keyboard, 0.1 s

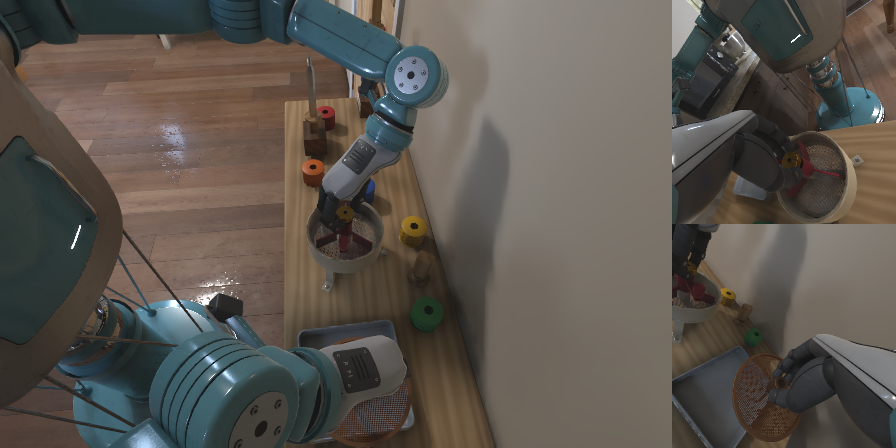R 23 433 86, -1 100 0, 95 1 33, 13, tips 15 32 124, 24 61 126, 6 61 124. L 12 449 342, 0 100 0, 75 0 67, 24, tips 18 -26 124, 25 -65 125, 6 -66 125. Base. Camera 586, -1 81 58, 100 1 0

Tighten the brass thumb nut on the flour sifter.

R> x13 L> q12 z9 thumb -1 1 0 index 0 -1 0
